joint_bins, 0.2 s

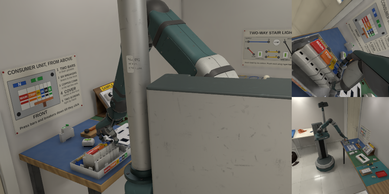R joints -63 45 106 -11 -23, 330 527 70, 25 -3 -97, 16 99 1, 38, tips 14 10 124, 15 83 125, 7 44 68. Torso joints 689. Base. Camera -520 -63 586, 86 41 -31, 41 -91 -6

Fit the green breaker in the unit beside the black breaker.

128 125 129 130 128 98 129 129 128 128 128 128 127 128 131 128 128 128 128
